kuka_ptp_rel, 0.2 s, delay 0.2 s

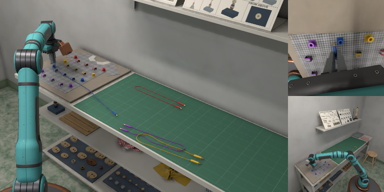R joints -56 28 70 -3 83 127, 549 716 76, 2 -5 -100, 94 34 0, 9. Base. Camera -240 -1155 1054, 54 65 -53, 78 -62 4

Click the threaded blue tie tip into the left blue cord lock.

PTP_REL {A1 -2.72, A2 2.42, A3 -2.28, A4 -11.33, A5 4.99, A6 -3.66}
GRIP(0.0)
